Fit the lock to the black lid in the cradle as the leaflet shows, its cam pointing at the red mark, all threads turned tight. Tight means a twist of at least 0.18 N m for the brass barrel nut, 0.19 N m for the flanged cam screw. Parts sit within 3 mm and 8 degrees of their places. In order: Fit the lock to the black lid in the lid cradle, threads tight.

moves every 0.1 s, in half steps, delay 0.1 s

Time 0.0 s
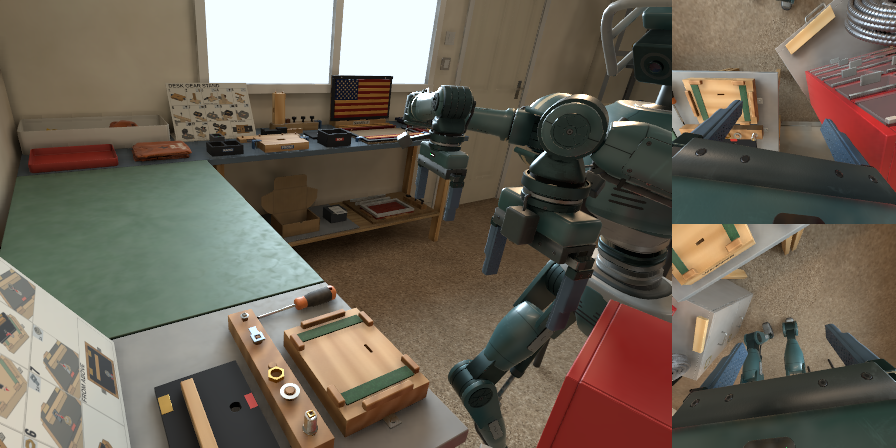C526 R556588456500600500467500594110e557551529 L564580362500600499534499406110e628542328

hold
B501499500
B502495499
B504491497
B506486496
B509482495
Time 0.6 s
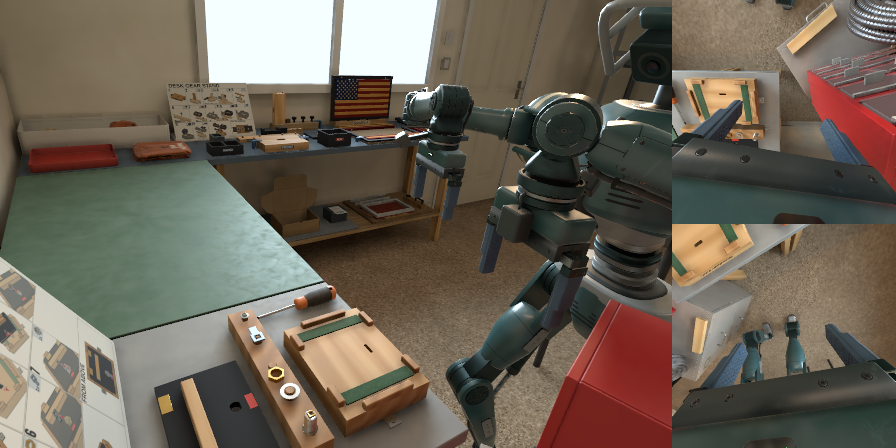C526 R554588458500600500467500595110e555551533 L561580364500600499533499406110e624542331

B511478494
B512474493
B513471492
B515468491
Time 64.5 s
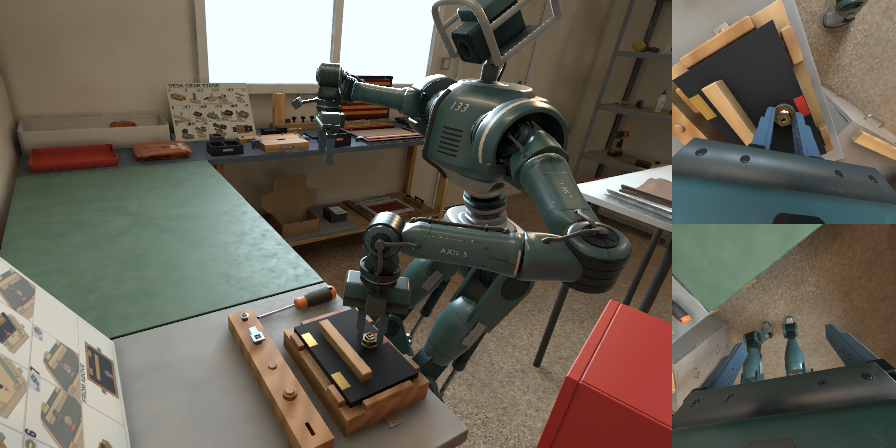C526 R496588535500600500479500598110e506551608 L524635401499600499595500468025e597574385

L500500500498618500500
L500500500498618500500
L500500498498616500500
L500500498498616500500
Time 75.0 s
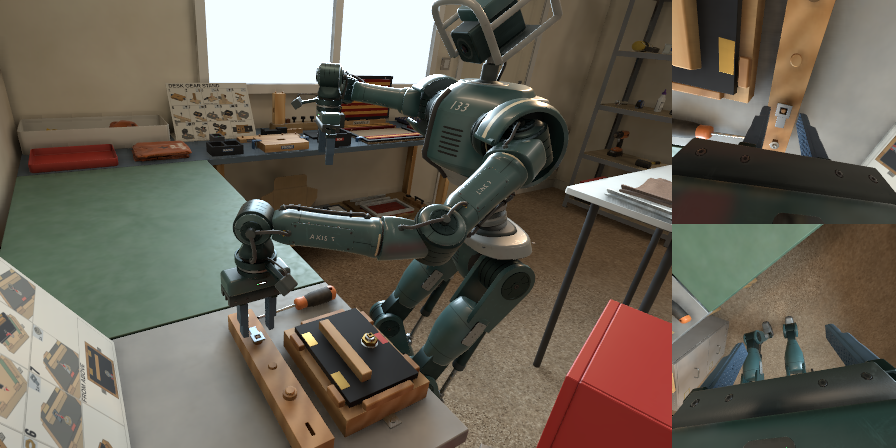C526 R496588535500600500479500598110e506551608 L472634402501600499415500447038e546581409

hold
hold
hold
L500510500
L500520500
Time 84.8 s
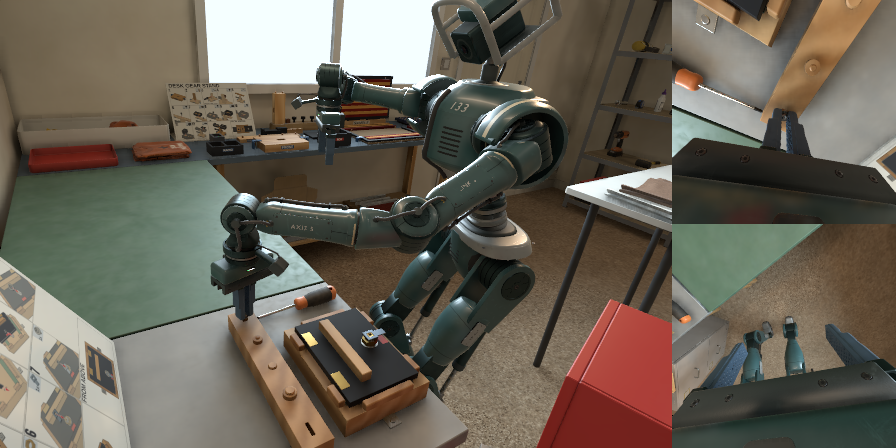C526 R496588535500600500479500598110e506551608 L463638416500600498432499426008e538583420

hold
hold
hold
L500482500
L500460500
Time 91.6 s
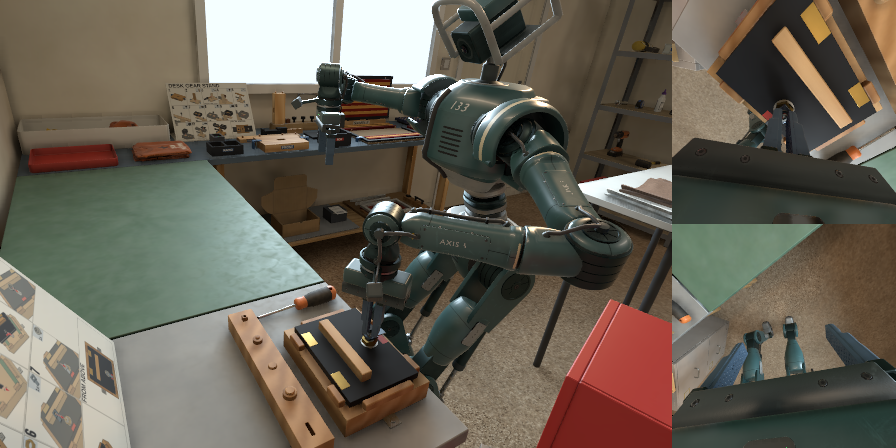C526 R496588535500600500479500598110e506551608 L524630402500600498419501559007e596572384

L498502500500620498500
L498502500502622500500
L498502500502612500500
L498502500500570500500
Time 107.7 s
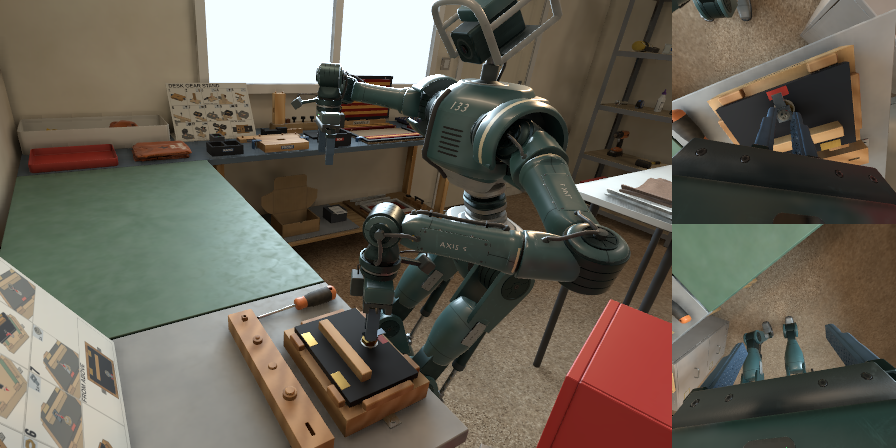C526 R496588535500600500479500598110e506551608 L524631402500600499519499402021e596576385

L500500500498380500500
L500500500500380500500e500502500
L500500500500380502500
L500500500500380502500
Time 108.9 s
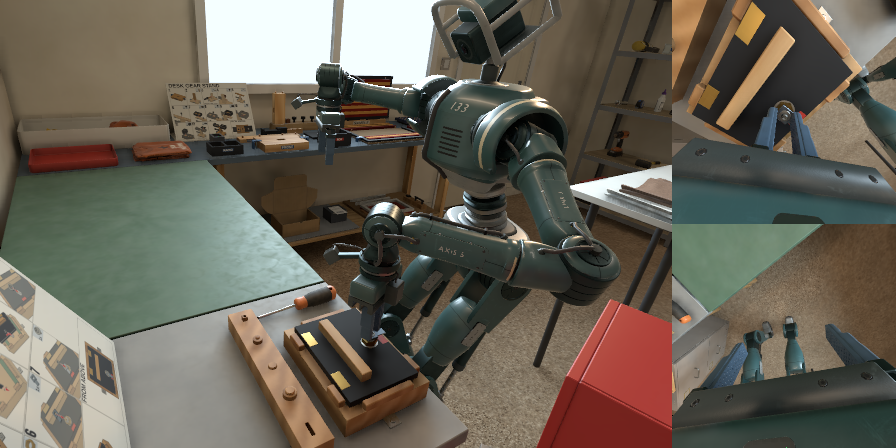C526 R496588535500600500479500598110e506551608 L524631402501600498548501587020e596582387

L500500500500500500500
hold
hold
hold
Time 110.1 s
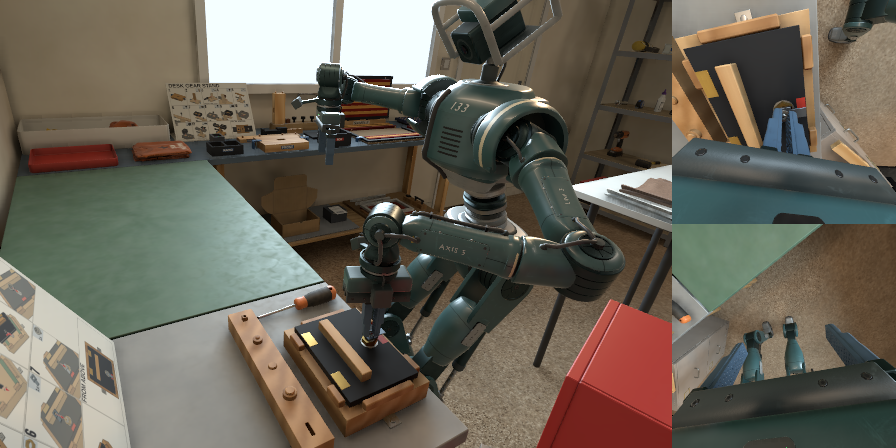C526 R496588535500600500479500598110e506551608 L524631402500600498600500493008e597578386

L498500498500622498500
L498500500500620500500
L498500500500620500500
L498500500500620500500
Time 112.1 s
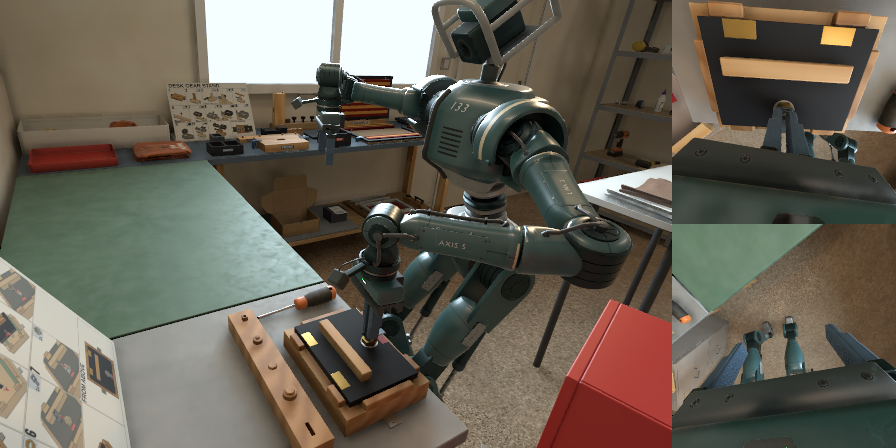C526 R496588535500600500479500598110e506551608 L524631402501600498484502599008e596572384

L498500500500526500500
hold
hold
L498498500500498502516
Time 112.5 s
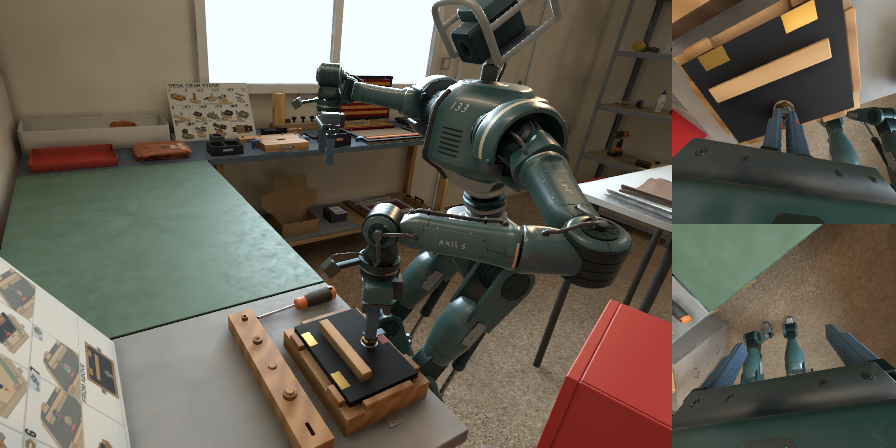C526 R496588535500600500479500598110e506551608 L524631402501600498505502600008e596572384

hold
L500500500500500500500
hold
L500498500
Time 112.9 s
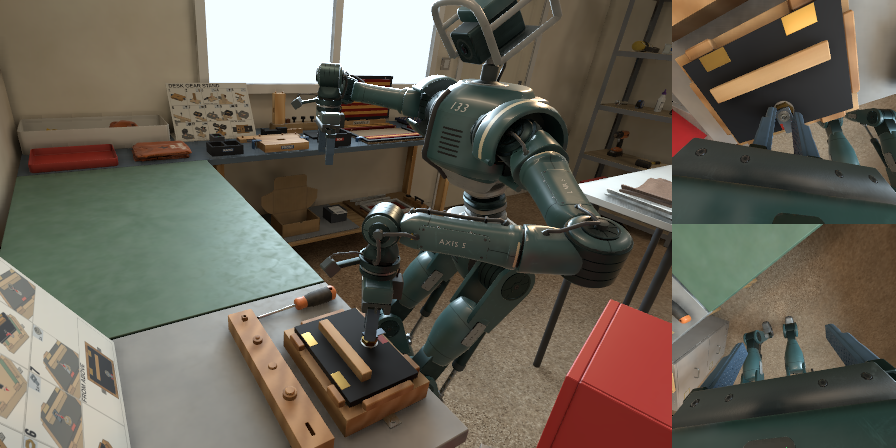C526 R496588535500600500479500598110e506551608 L524631402500600498505502600024e596572384

L500484500
L498470502500498502526
L494466510496496508500
L487472522491492516500
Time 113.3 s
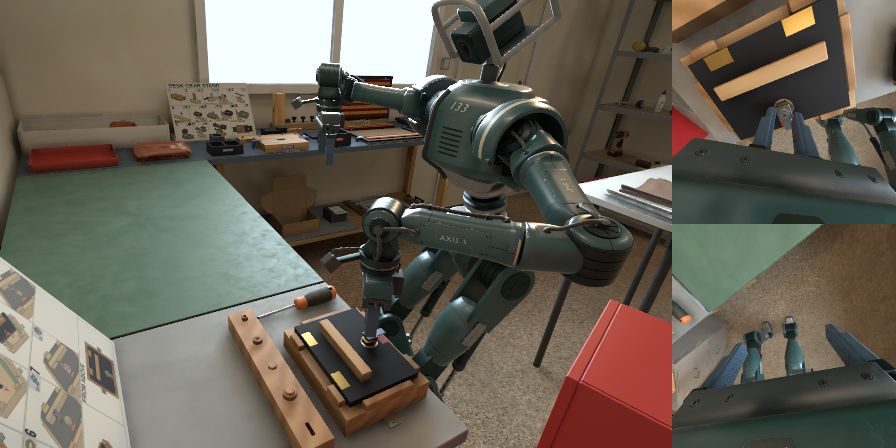C526 R496588535500600500479500598110e506551608 L523627402499600498504502600028e596570384

L475486537485484528500
L466500551481480537500
L462506559481478543500
L460504563480478547500
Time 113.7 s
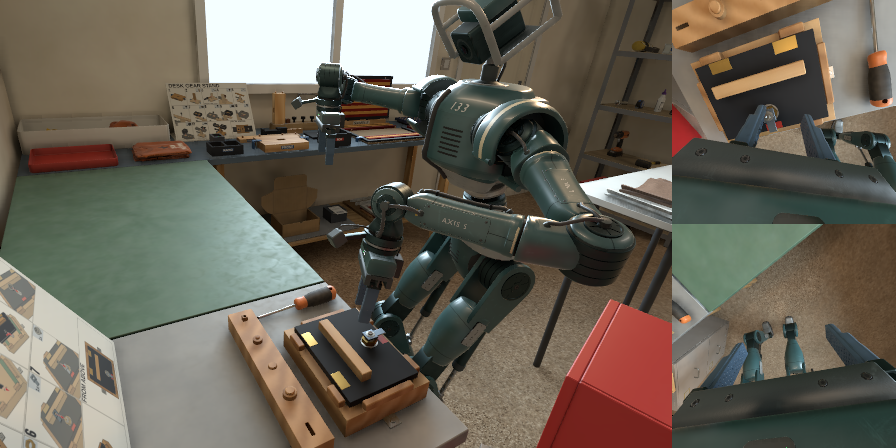C526 R496588535500600500479500598110e506551608 L517624411478596484491514599050e595573384

L458504565482478551500
L458502565484478554500
L458500565486480554500
L458498565488482556500
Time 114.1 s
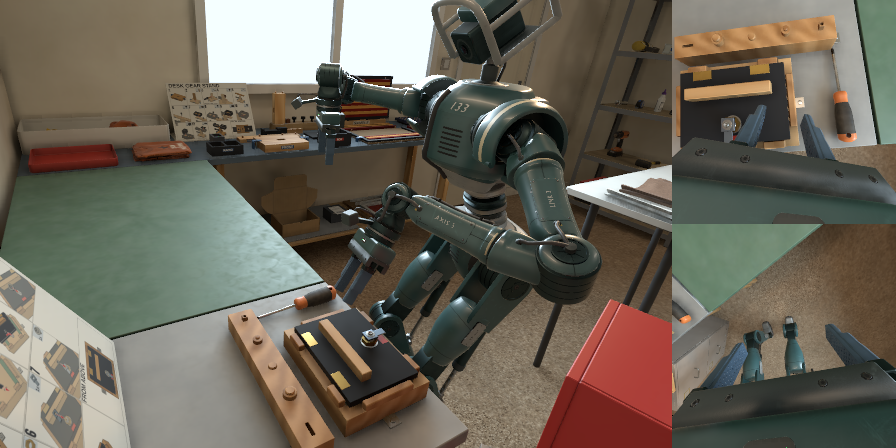C526 R496588535500600500479500598110e506551608 L508625425447578467469518593050e588588391

L460498563488482556500
L462498563490484556500
L464504561492488554500
L470514553492492548500
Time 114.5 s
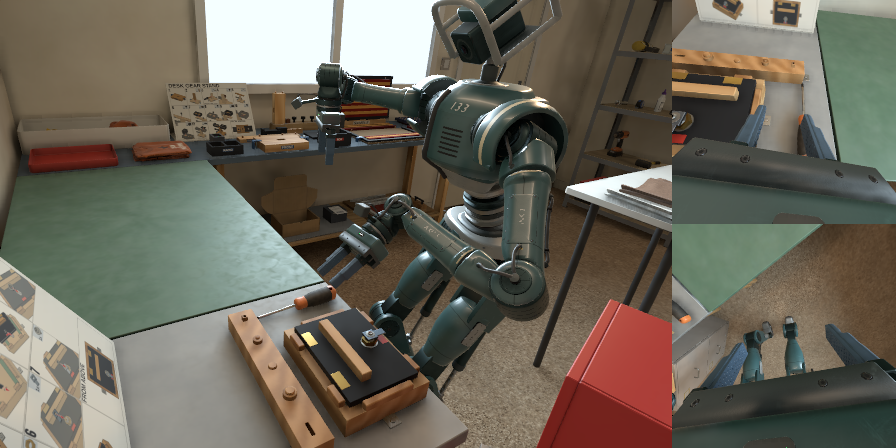C526 R496588535500600500479500598110e506551608 L500625439426549455452508587050e581606404

L481530537495494534500
L489544520495498520500e497522526
L494546508498500508500
L496538502500500502500
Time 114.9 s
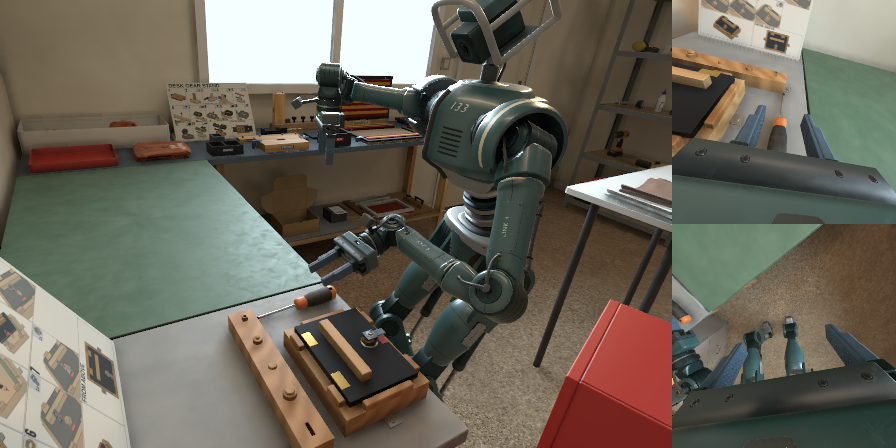C526 R496588535500600500479500598110e506551608 L496633446419530450448501585050e580612411

L500522500
hold
hold
hold
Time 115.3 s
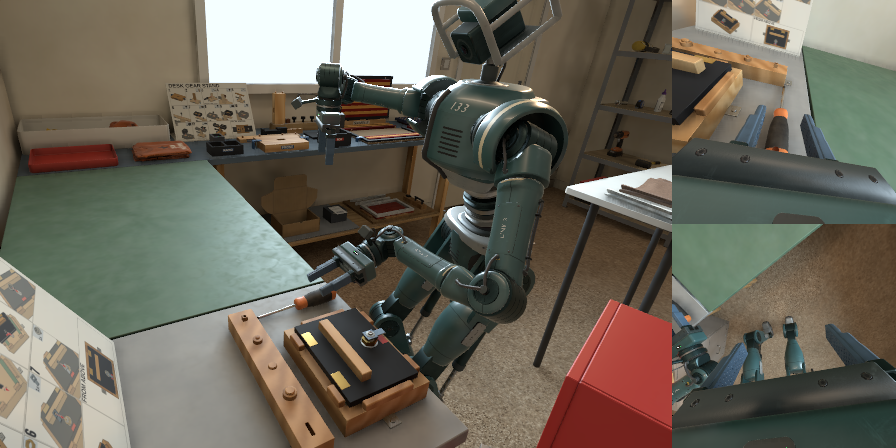C526 R496588535500600500479500598110e506551608 L496637447419530450448500585050e581613412

hold
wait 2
L500512500
L500524500
L502530500
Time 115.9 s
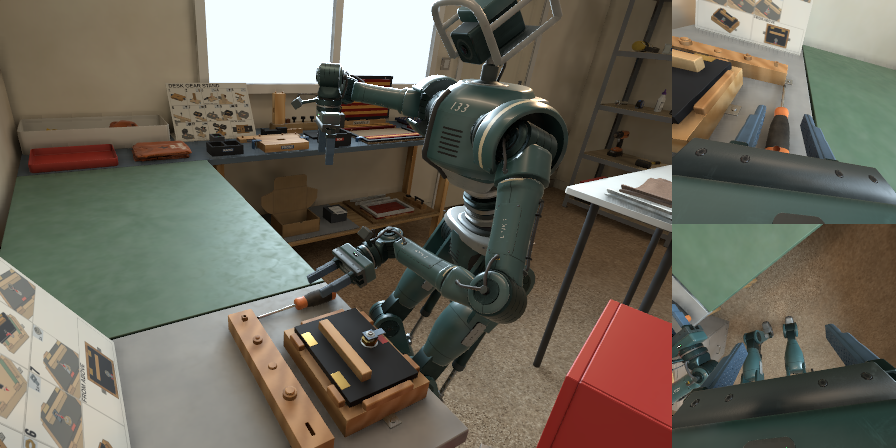C526 R496588535500600500479500598110e506551608 L496639447419530450448501585050e581613412

L502532500
L500532500
L500528500
hold
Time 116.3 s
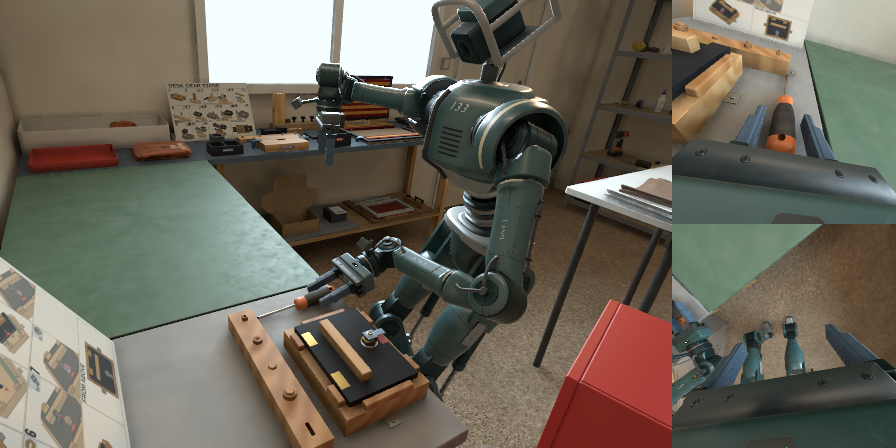C526 R496588535500600500479500598110e506551608 L496646446419530450448501585050e582614413

L500504502
hold
L500500500500500500460
L500500498500500500460
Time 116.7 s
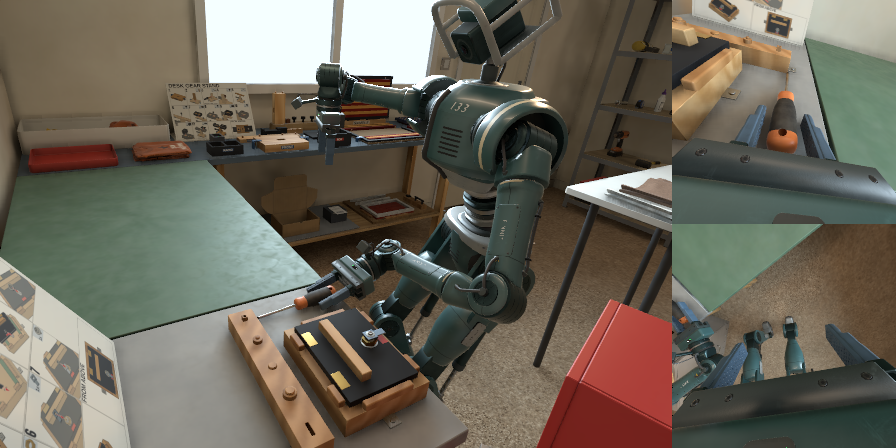C526 R496588535500600500479500598110e506551608 L496646447419530450448500585045e582614414

L500500498500500500460
L500500500500500500464
hold
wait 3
L502480502
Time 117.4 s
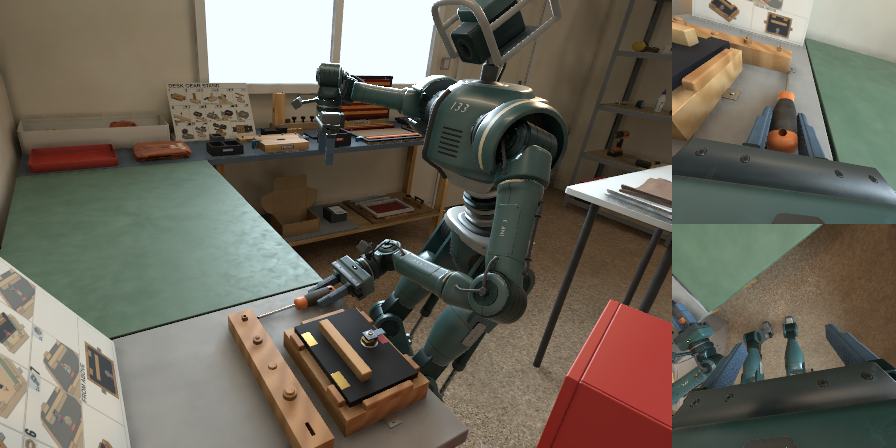C526 R496588535500600500479500598110e506551608 L496646446419530450448501585033e582614414

L502458504
L504434504504500500500
L506420500510498502500
L502424486526490507500
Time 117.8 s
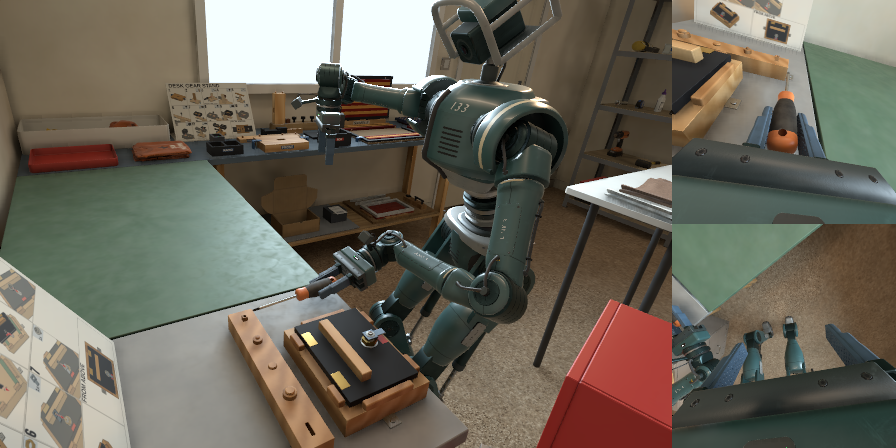C526 R496588535500600500479500598110e506551608 L497636447419532451448498585033e582612411

L497436472544482511500
L495444458558474514500
L496448452564470516500e511484480
L494448450566466516500e507486484
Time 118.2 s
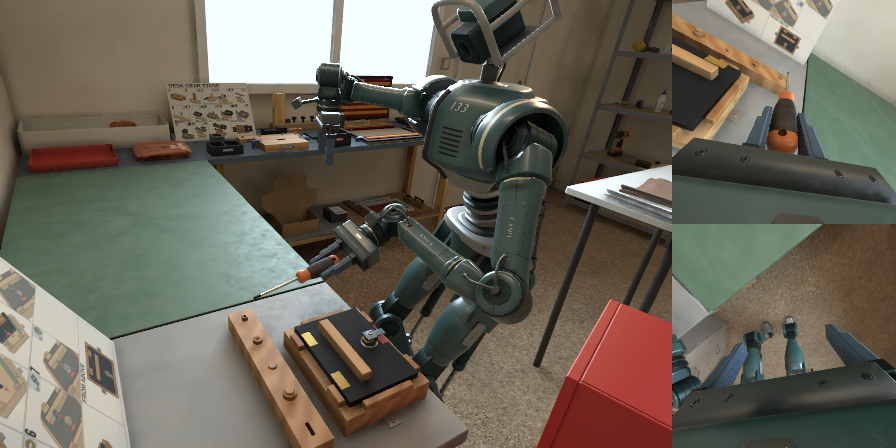C526 R496588535500600500479500598110e506551608 L496622440423542452438466570033e583609407

L494448450564462516500e502492492
L494448450564458516500
L494448452562458514500
L496448452560456512500
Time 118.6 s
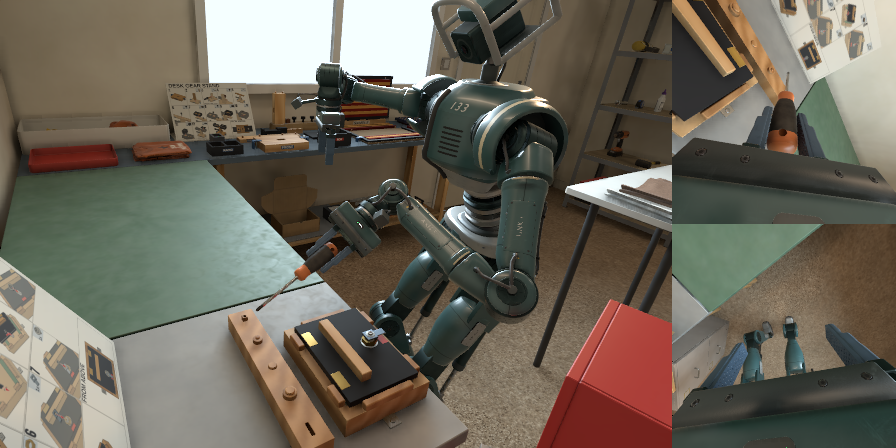C526 R496588535500600500479500598110e506551608 L495611429431556455430433525033e583609407

L498448452558452512500
L499452454556450512500
L505456458554448512500
L511462464548450510500
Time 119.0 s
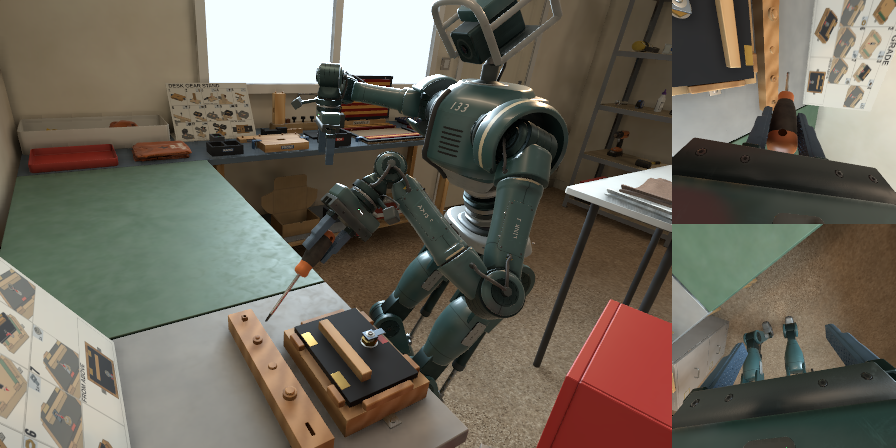C526 R496588535500600500479500598110e506551608 L495600419440569459438428469033e575611412

L515470468544452507500e470488503
L521474473542450507500e498440436
L529476473542444507500e519406399
L537480473542440505500e529404407
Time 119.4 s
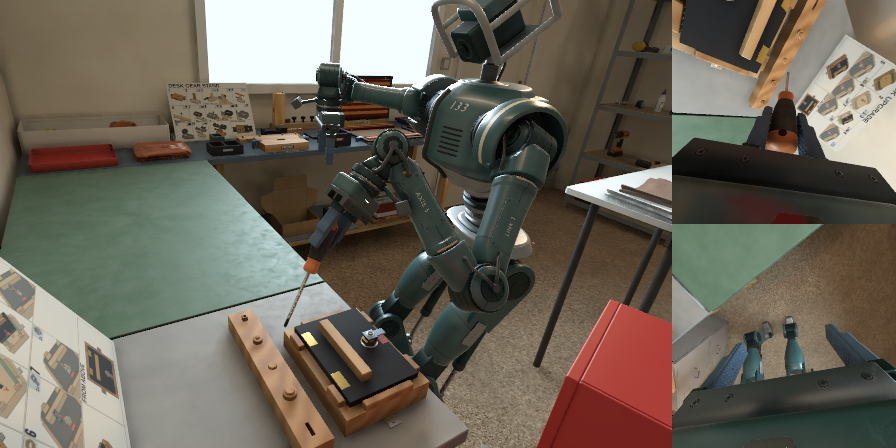C526 R496588535500600500479500598110e506551608 L499594413450578463463442427033e573600402

L541482477544438505500e534416429
L543484479542434503500e534424445
L545484481540434503500e533432457
L545482481536432503500e531438465
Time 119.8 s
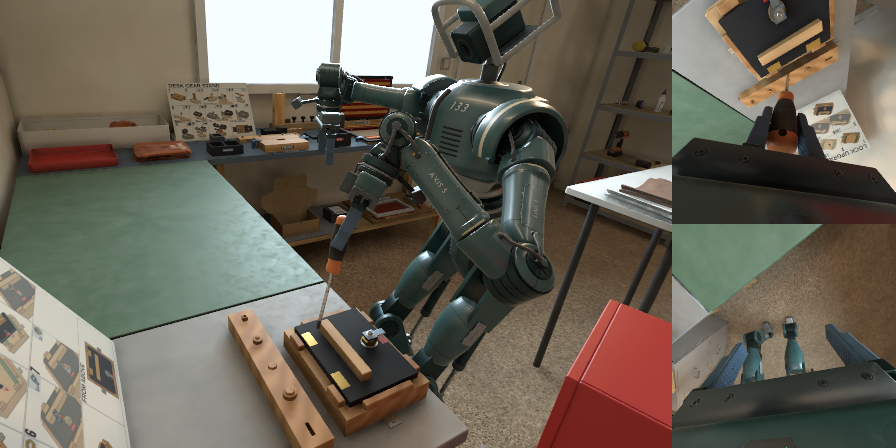C526 R496588535500600500479500598110e506551608 L508590408463587469506469405033e580583390

L545482479534430501500e533440471
L543482479532428499500e535436473
L543484481528430499500e541430475
L539492483522436497500e539438481
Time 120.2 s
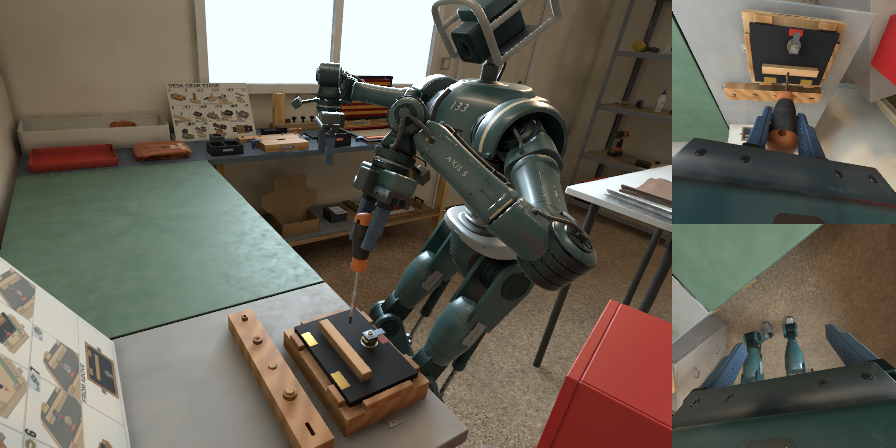C526 R496588535500600500479500598110e506551608 L517586404476594475554492416033e588570384

L530504487518448497500e538454487
L520520491512466498500e534468493
L510532496504484500500e526482497
L502528498500494500500e514492498
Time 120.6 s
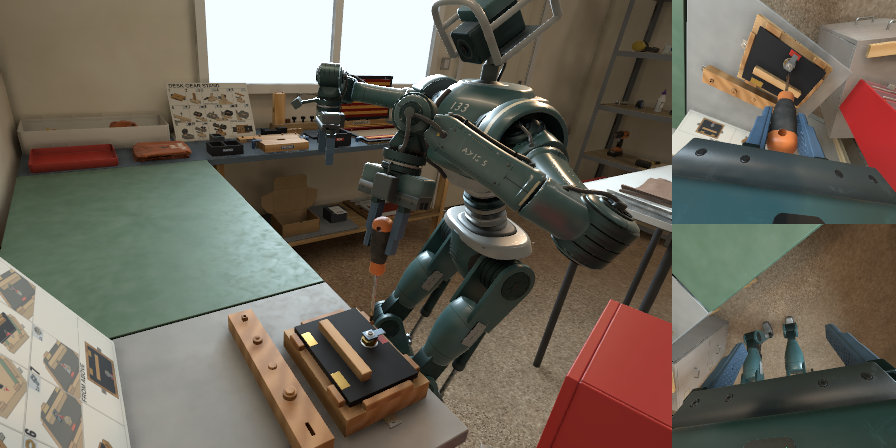C526 R496588535500600500479500598110e506551608 L523589401485597480579500438033e595562382

L500514500
hold
hold
hold
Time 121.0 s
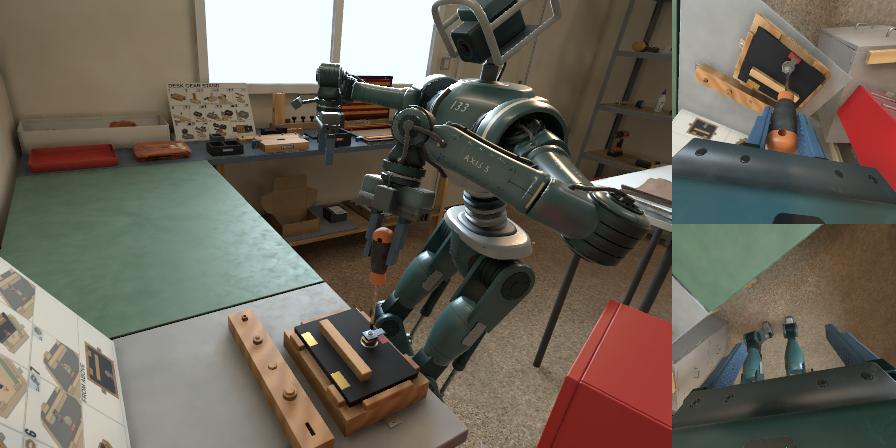C526 R496588535500600500479500598110e506551608 L523591401485597479579499439033e596562382

L500500500
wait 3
L500502502
L500508502
L500512500
L500512500
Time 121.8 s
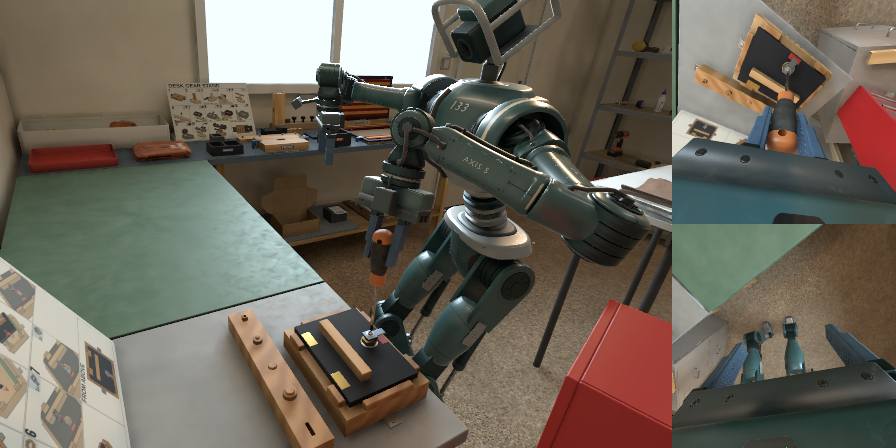C526 R496588535500600500479500598110e506551608 L523593401485597479579499439033e596562382

L500512500
hold
L500508498500500500500
hold
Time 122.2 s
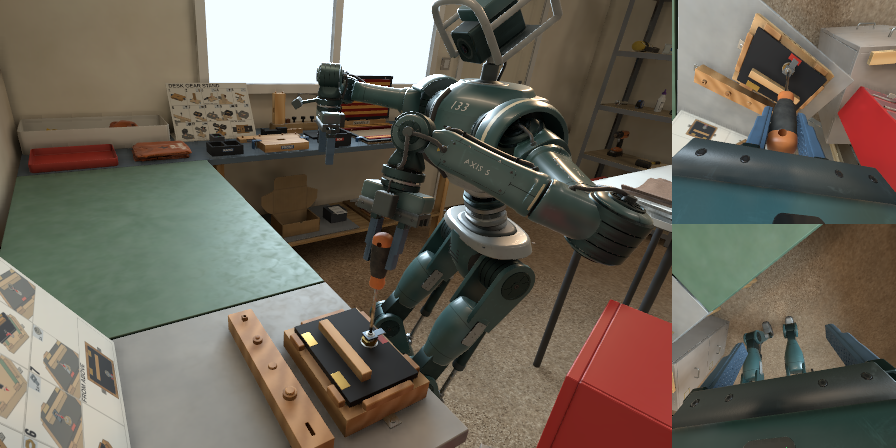C526 R496588535500600500479500598110e506551608 L523594401485597480579500439033e597561382

hold
L500508500500516500500
L500508500500534500500
L500508500500548500500
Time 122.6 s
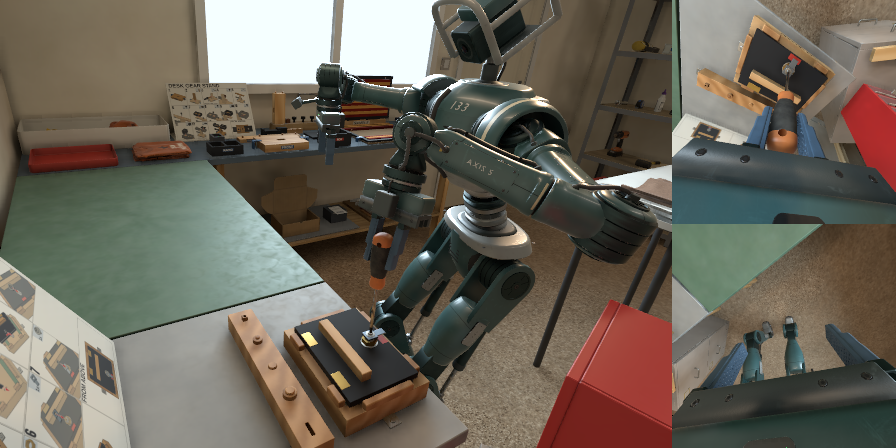C526 R496588535500600500479500598110e506551608 L523594401482597482572500430033e599560382

L498508500500558500500
L498508502500564500500
L500506502500566500500
L500506502500564500500
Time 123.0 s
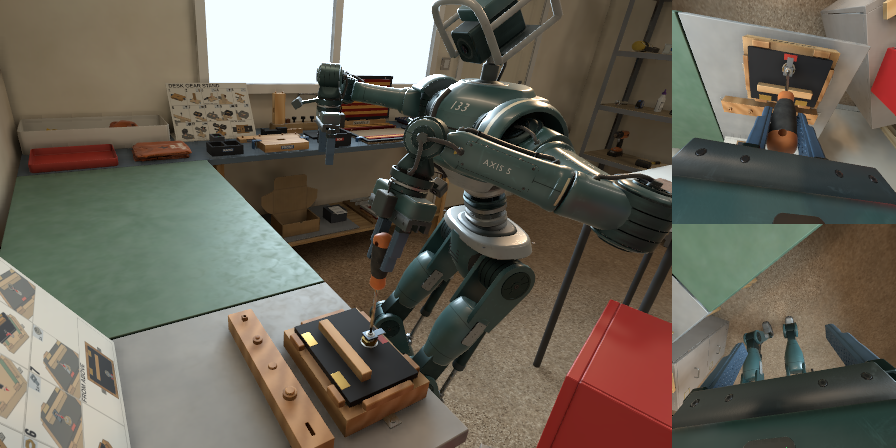C526 R496588535500600500479500598110e506551608 L523594402476597491534500406033e606555382

L500506500500564500500
L500506500500564500500
L500506500500564500500
L500506502500564500500
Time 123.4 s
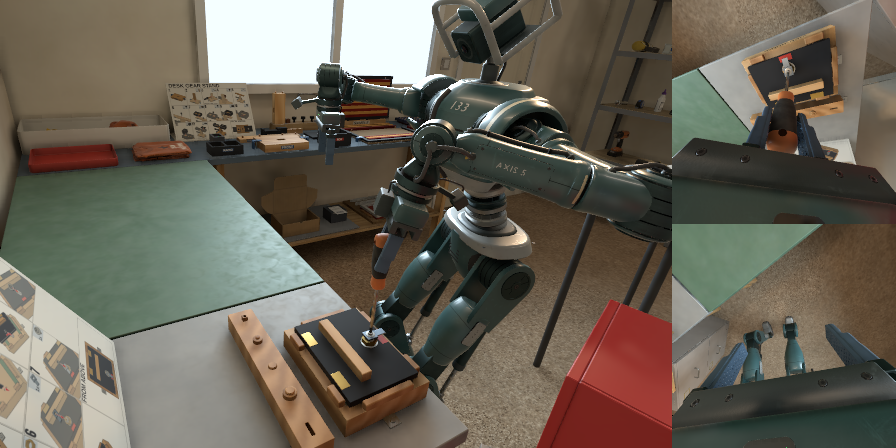C526 R496588535500600500479500598110e506551608 L523594402475597503488500401033e609552383

L500506502500564500500
L500506500500566502500
L502506500500564502500
L500506502500564502500
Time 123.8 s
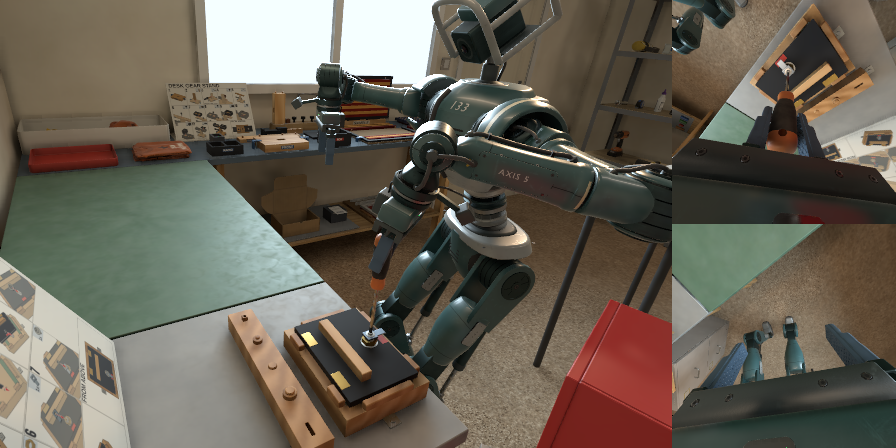C526 R496588535500600500479500598110e506551608 L524594402479597515444500417033e608553382

L500506502498566500500
L500506500500566500500
L500506500500564500500
L502506500500554502500
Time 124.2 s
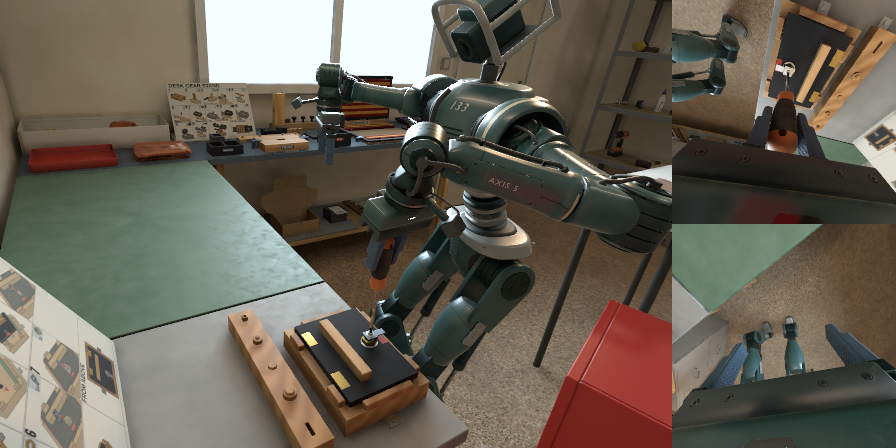C526 R496588535500600500479500598110e506551608 L524594402488597522413500451033e603558382

L502506500500544502500
L500506500500526500500
L498506500498512500500
L500506500
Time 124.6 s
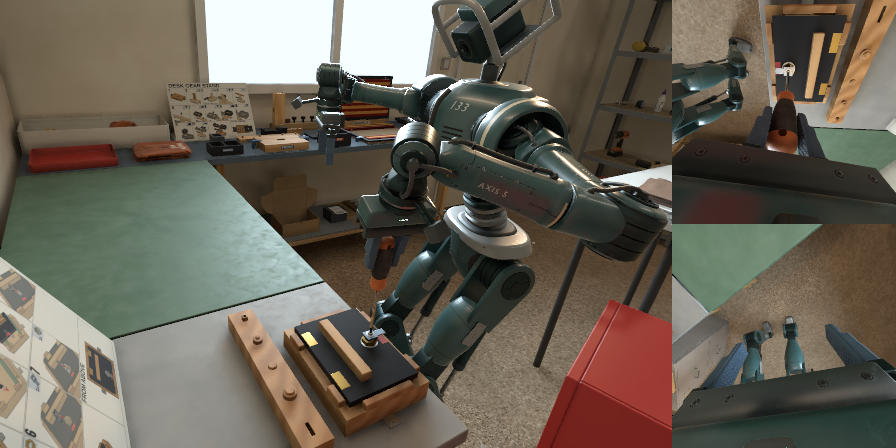C526 R496588535500600500479500598110e506551608 L524594402492597524405500469033e600560382

hold
L500506500500506500500
L500506500500518500500
L500506500500530500500
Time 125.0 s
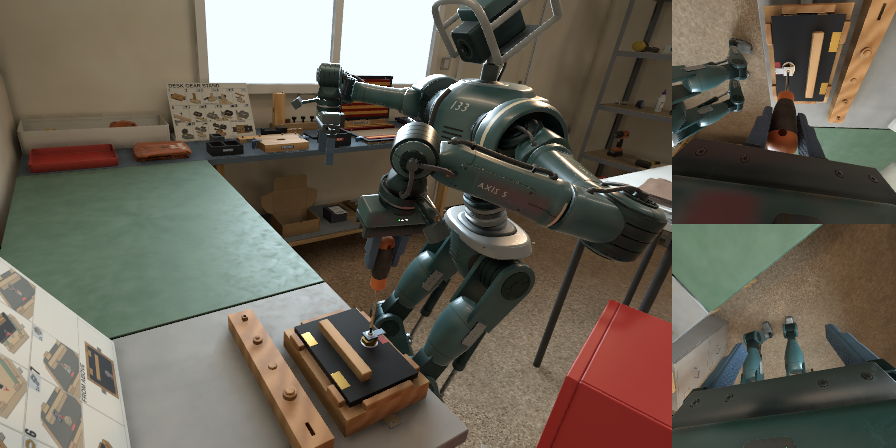C526 R496588535500600500479500598110e506551608 L524594402493597525404500473033e600560382

L500506500500536500500
L500506500498536500500
L500506500500524500500
L500506500500512500500
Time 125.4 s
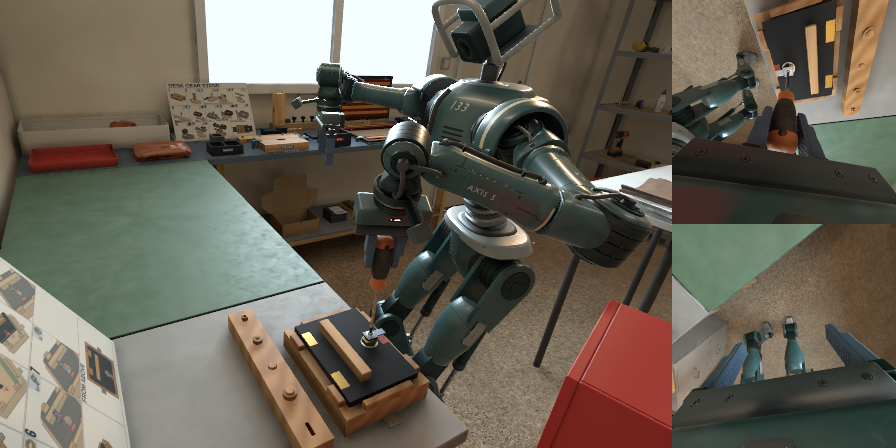C526 R496588535500600500479500598110e506551608 L524594402499597526400500493033e596563382

hold
hold
L500506500498480500500
L500504500498460500500
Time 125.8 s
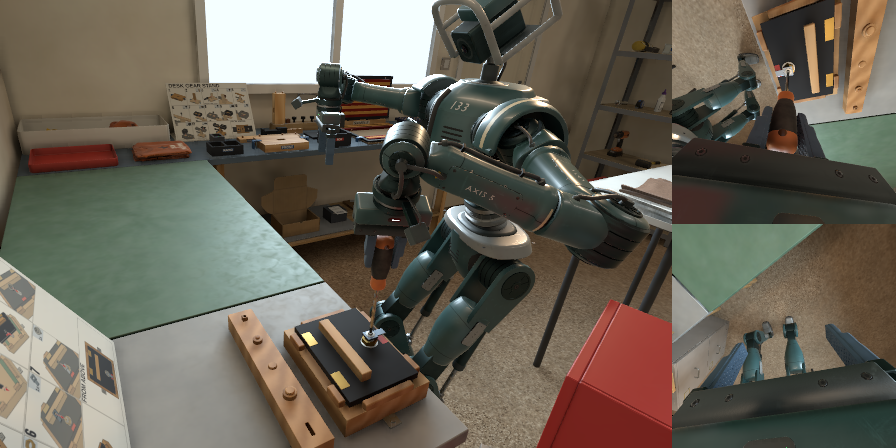C526 R496588535500600500479500598110e506551608 L524594402497597525401500488033e597562382

L500498500500470500500
L498490500
L498482500500496498500
L500478500
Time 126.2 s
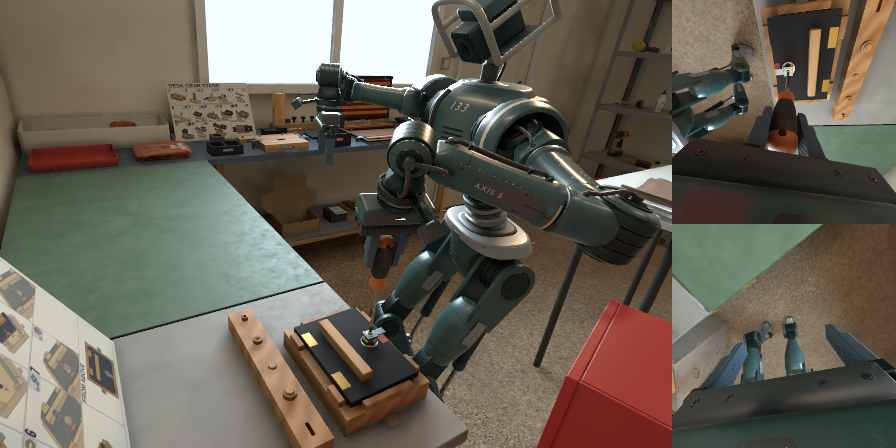C526 R496588535500600500479500598110e506551608 L524593402494597525403500476033e598561382

L502482500
hold
L500500500500500500500
L500502500
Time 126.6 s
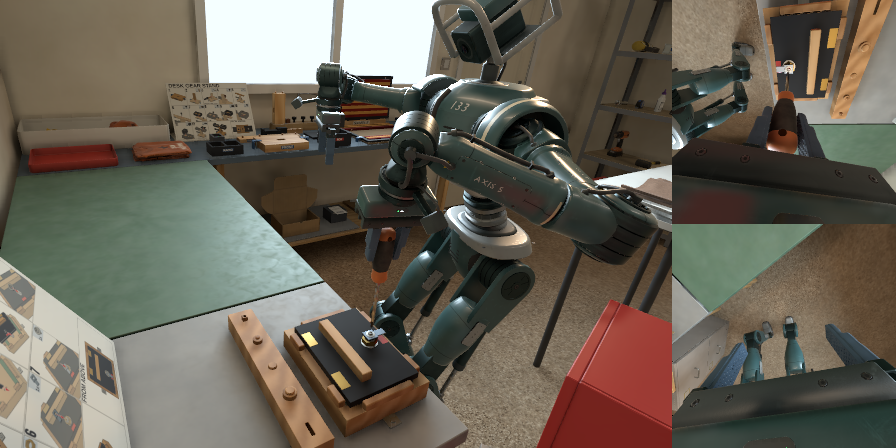C526 R496588535500600500479500598110e506551608 L524591402494597525403500475033e598561382

L500498500
L498488502498502502500
L492482504496504506500
L478492511490512514500
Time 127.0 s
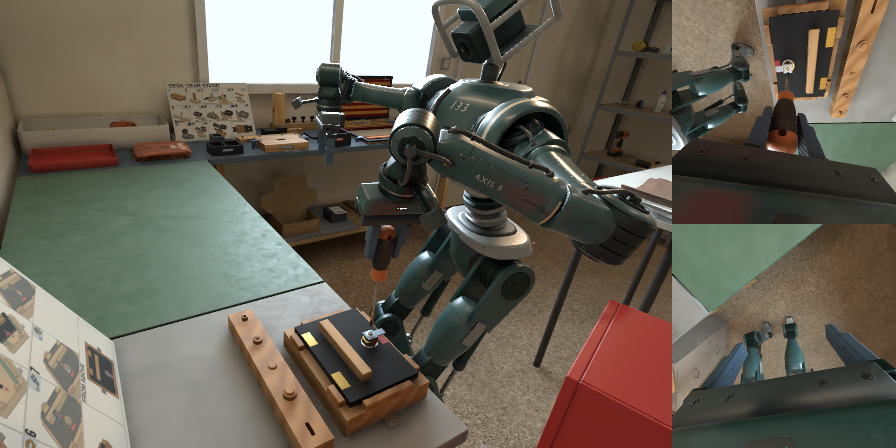C526 R496588535500600500479500598110e506551608 L523589402492597523403498476033e597561382

L461506519481520523500e492502500
L443520526471528533500
L431526532461536539500
L425532538453540541500
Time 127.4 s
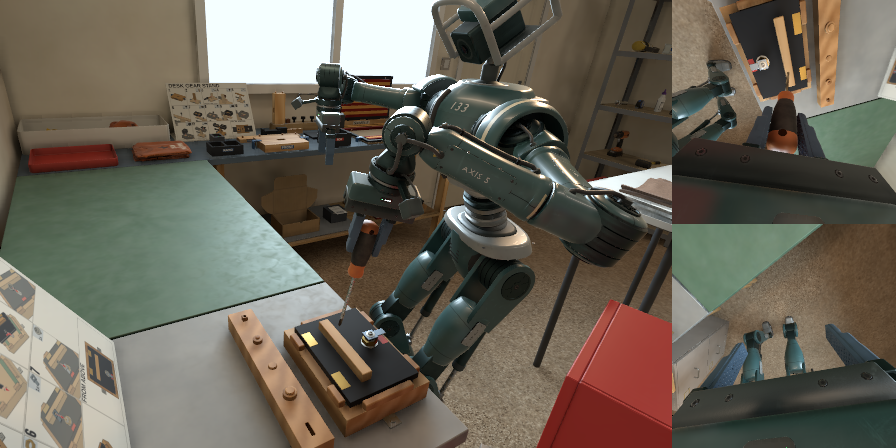C526 R496588535500600500479500598110e506551608 L512592407474596506403474500033e593564382

L427536542449540538500
L436542548447540536500
L448548554443538534500
L466556561441534530500
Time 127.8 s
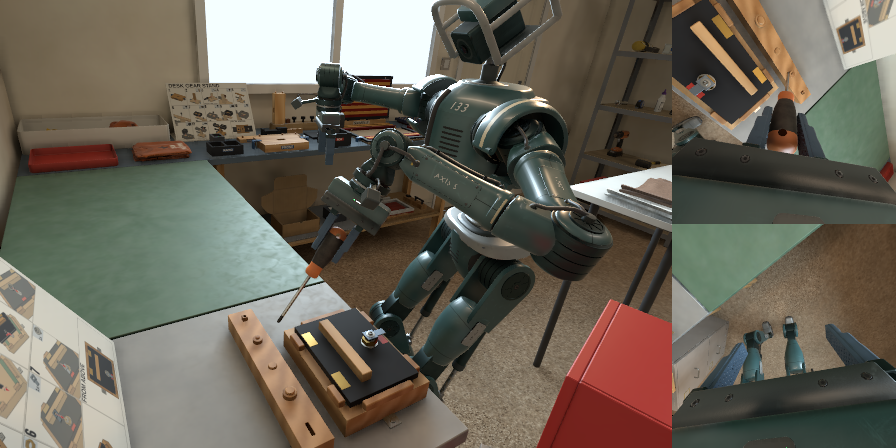C526 R496588535500600500479500598110e506551608 L498601417448583480419459542033e585572385

L480560565443528526500
L494564568445524522500
L502562568447522518500
L506562568449518516500
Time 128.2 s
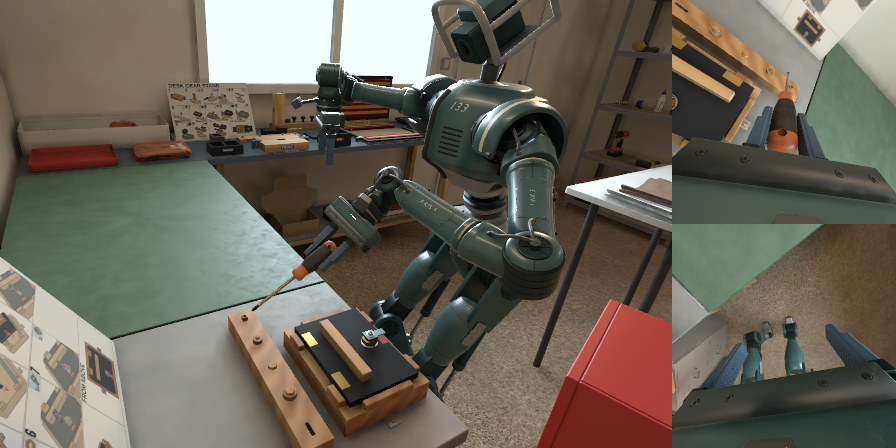C526 R496588535500600500479500598110e506551608 L495614432430561462436471571033e577586392

L508560566449516516500
L508558564450514514500
L506558558454510513500
L503558540468506509500
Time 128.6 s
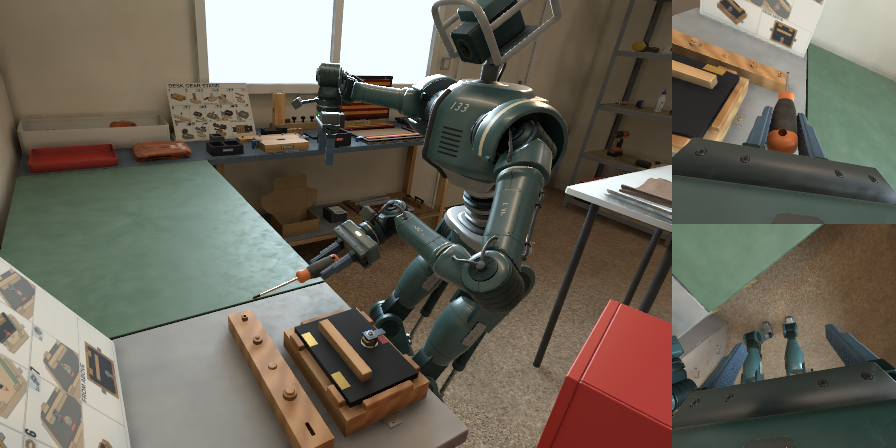C526 R496588535500600500479500598110e506551608 L497628446421537452446494584033e570601404

L499558518482504505500
L496560502
L494558496
L496544496500500500500
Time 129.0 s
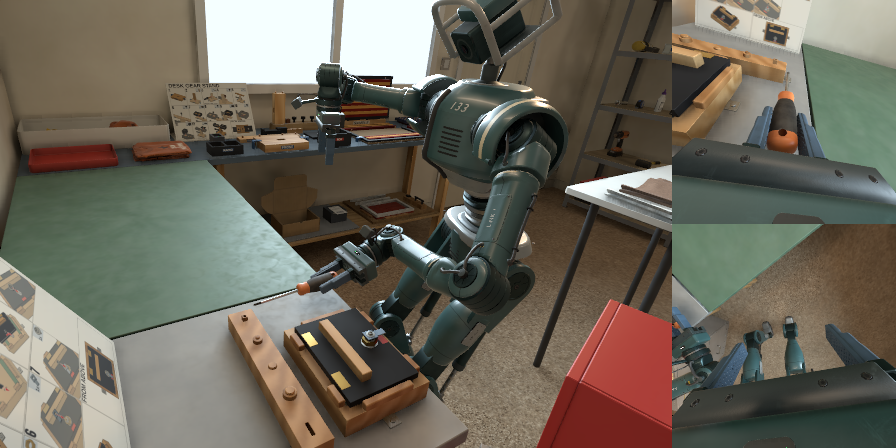C526 R496588535500600500479500598110e506551608 L496641448419531450448500585033e570606409

L498528498
L500518498
L500514498
hold
